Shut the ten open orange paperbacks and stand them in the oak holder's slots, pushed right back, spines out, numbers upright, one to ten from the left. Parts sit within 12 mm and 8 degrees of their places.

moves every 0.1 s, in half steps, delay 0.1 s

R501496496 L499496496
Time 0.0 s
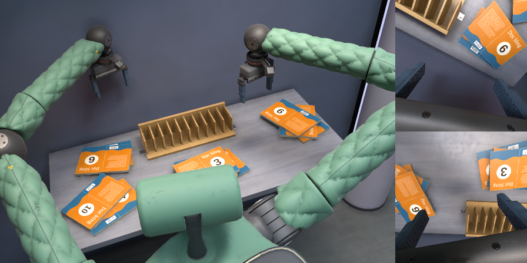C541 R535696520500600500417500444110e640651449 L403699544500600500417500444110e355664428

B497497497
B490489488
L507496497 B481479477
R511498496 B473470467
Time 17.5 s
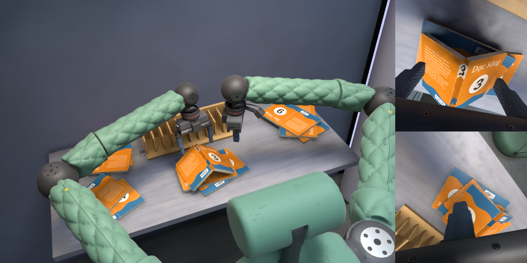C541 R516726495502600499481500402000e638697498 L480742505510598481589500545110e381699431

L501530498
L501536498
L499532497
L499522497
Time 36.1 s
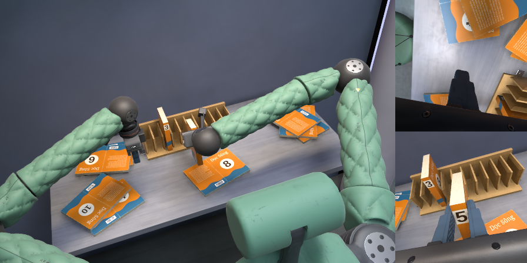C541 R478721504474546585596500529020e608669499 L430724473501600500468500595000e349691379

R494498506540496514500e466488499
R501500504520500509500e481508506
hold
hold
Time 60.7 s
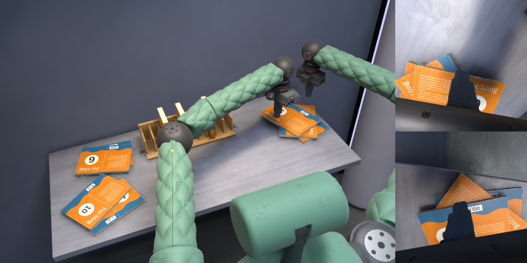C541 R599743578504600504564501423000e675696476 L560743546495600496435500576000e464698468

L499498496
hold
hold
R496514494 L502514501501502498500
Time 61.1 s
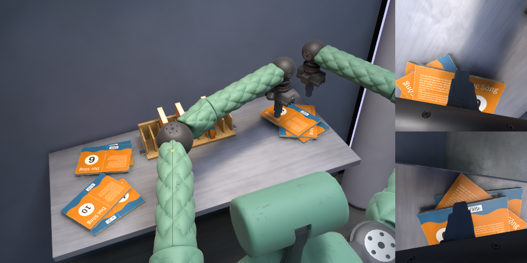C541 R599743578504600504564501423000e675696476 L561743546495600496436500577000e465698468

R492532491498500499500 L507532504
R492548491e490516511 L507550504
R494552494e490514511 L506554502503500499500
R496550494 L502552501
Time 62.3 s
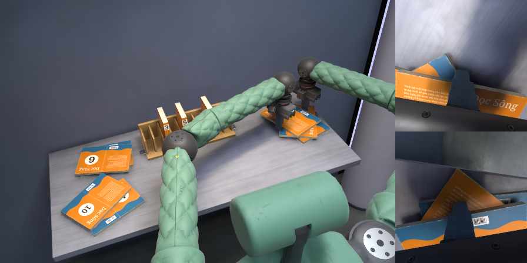C541 R597761576504600503564500423000e675701476 L564761549496600497436500577000e467708469

R494474494499500502500 L504476501e525492500
R492458493 L504456499
R492444493 L504442499
R492432493 L504434499
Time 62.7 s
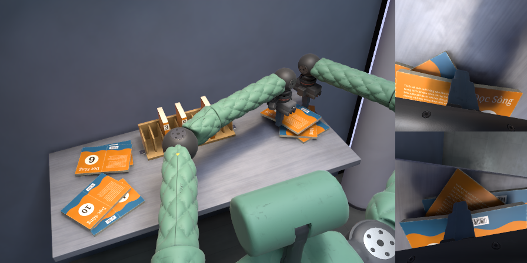C541 R597757576504600503564500423000e675700476 L563757549496600496436500577000e468705469

R494428494e484478509 L504430499
R493436496 L504434499
R493446496 L503448499
R493458496 L503460499e527486501
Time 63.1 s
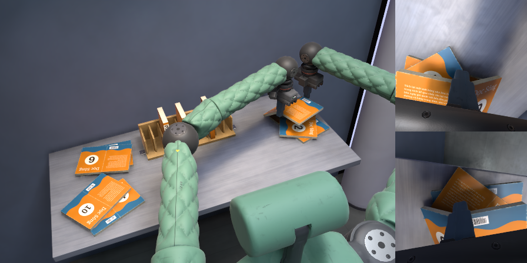C541 R597743576504600504564500423000e675696476 L564743549496600497436500577000e469699468

R494472494 L503474499
R494484494 L503484499
hold
hold
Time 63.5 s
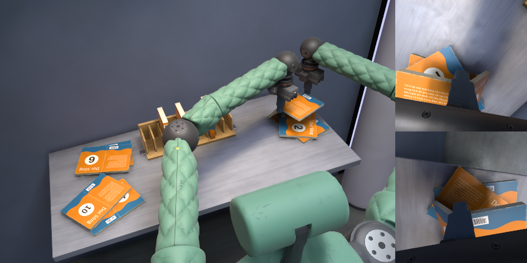C541 R597739576504600504564500423000e674694476 L563739549496600497436500577000e469696468

hold
R495494496 L503494497
hold
L501494496
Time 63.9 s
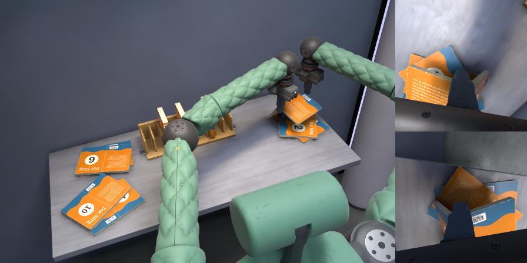C541 R596739576504600503564500423000e674694476 L563739549496600497436500577000e469696468

R497494497
hold
hold
R504496501 L494496494
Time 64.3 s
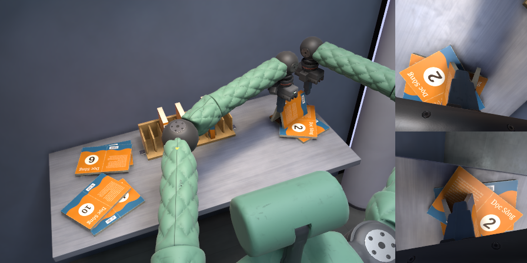C541 R596739576504600503564500423000e674694476 L564739549496600497436500577000e469696468

R509492505 L489496490500500500540
R509474505 L484496497500500500540
R504456501 L485496507500500500540
R502448501 L485496512501500498540
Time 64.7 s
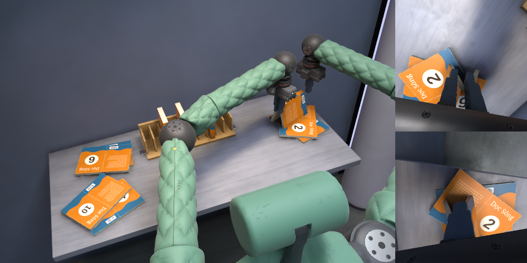C541 R598736577504600503564500423000e674694476 L561739548496600497436500577023e467696468

R502454501 L489496509501500498540
R501472498 L492498504500500500527
hold
R501496498
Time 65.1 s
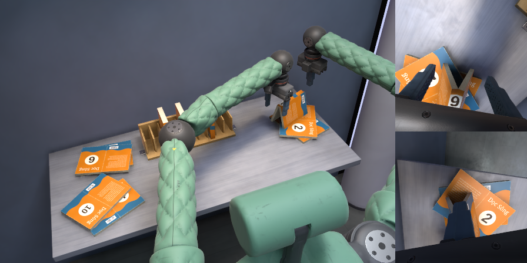C541 R598729578504600503564500423000e673691476 L560739551497600497436500577080e467696468

L499496497
R499494497 L500496500503500499500
R502492494500506500500e492498506 L515504511510500489500
R507490492500512500500 L530510523518500479500
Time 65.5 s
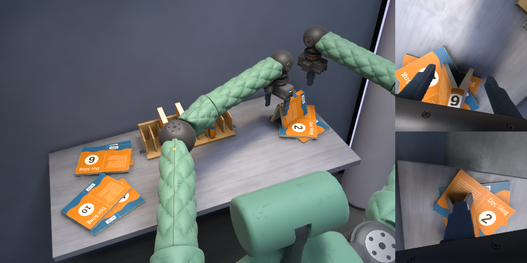C541 R599728578504600503563500423000e673691476 L560739551498600498436500577080e467696468

R517486489499522502500 L536514529522500474500e501534504
R523482487497532503500 L536512529521498475460
R526480486497536503500 L524504517514500484460
R524480485499534504500 L508500503504500493460
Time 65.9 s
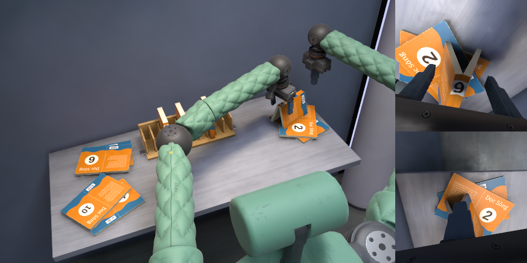C541 R603726576502600501548500412000e675691474 L568742557514598512436500577080e464701468

R519482487499526504500 L499496497501500498460
R511488491499516502500 L499496497500500500464
R504494495500508500500
hold
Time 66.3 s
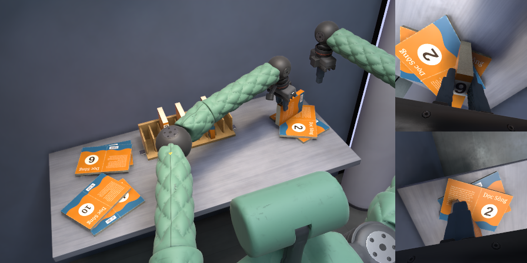C541 R607724574500600500532500405000e678691472 L568742558516598513436500577020e463702468

hold
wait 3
L499486497
L496476494500502500500
L488462485502516501500
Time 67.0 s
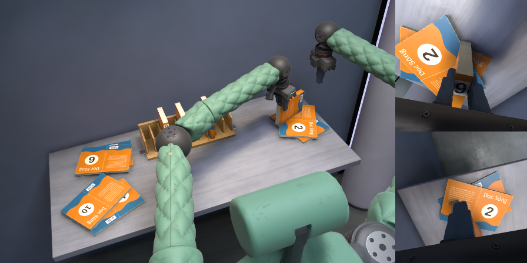C541 R607724574500600500532500405000e678691472 L568742558516598513436500577020e463702468

L475452475503532499500
L455454459501556498500e463502498
L440466446499576497500e445510494
L432474439500584500500
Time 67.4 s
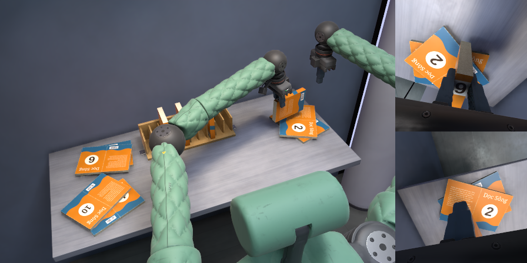C541 R607724574500600500532500405000e678691472 L563734553518598509456500590020e456700467

L432476439501586504500
L433478441501584515500
L432478445506580527500e479472493
L435478455515572543500e489446490
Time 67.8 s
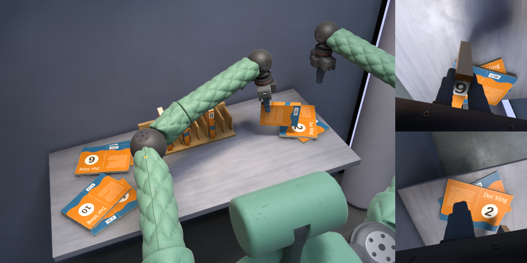C541 R607724574501600500532500405000e678691472 L549730541516599498518499598020e442700465

L433476460526568553500e484430484
L438476466536564555500e477430480
L438474471545564553500e460426469
L441476474552562547500
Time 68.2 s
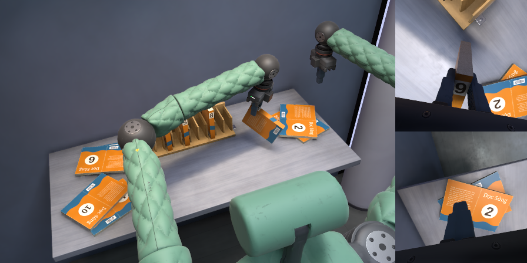C541 R607724574500600500532500405000e678691472 L535726533482597517564499577020e435685460

L445478475556560540500
L446484471562550536500
R499496497 L446490467567538533500
L446494465568522530500
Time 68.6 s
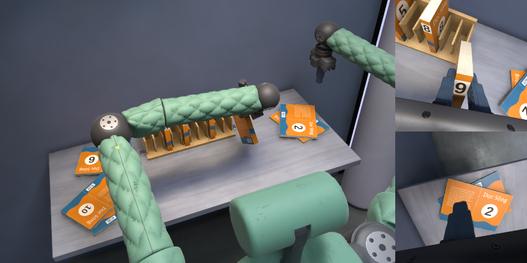C541 R606724574500600500532500405000e678691472 L523722528471571564591499542020e420672450

L448494466566510524500
L462496470551502517500
L474496478534500512500
L487496489517500506500
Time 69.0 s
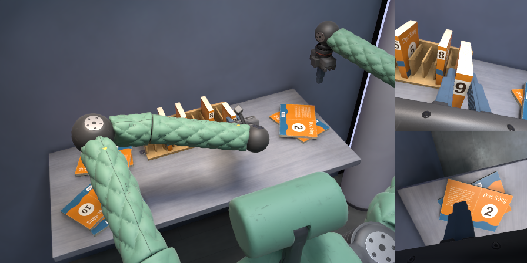C541 R607724574500600500532500405000e678691472 L513722521470529591595500531020e412667444

hold
L497494497503498499500
hold
hold
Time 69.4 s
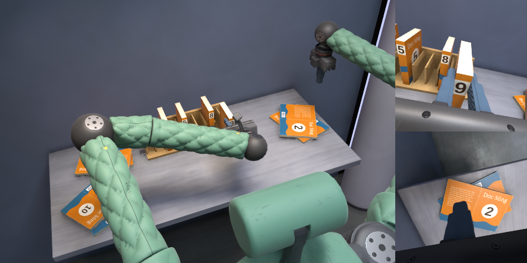C541 R607724574500600500532500405000e678691472 L511722520469521593595500532020e412667444

L497500509
L492502523
L485508545e504514508
L478514564501500503500
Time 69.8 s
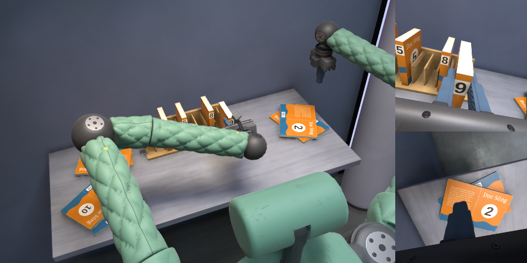C541 R607724574500600500532500405000e678691472 L510722522469521593595500532020e412668444

L471516579
L470518583
L472520575
L477522560
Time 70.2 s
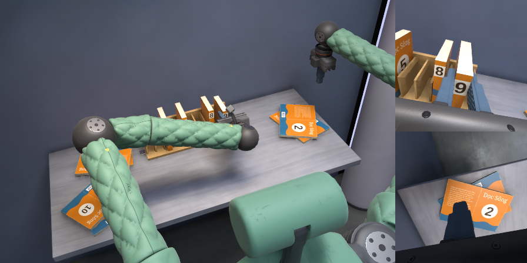C541 R607724574501600500532500405000e678691472 L505726539468521593595501532020e411671445

L485518537
L491512520
L495506509
L496502505e508512509
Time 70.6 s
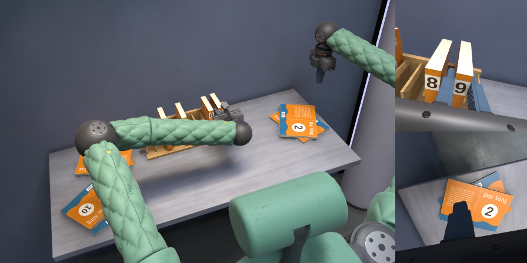C541 R607724574500600500532500405000e678691472 L502731549468520593595501532020e411676447

L497500501e508506507
L498500499500500500510
L498498499500500500504
L499496497
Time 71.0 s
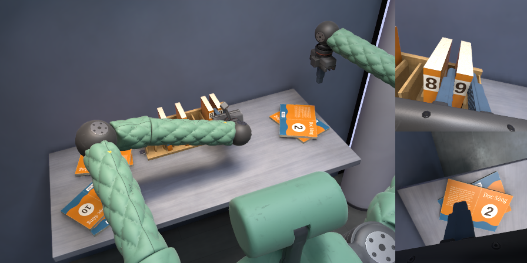C541 R607724574500600500532500405000e678691472 L501732550469521593595501532020e412676447

hold
hold
hold
hold
